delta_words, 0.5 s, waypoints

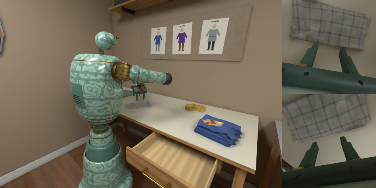R -10 421 1230, -5 98 20, 97 0 25, 54. L -48 420 1374, 9 93 -35, -96 -1 -27, 51. Base. Camera 1320, 0 29 96, 100 1 0

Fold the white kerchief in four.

R left 5 down 82 away 26 tipaway 3 ccw 2 tipleft 1 L right 5 down 83 near 24 tipnear 1 ccw 2 B500500500
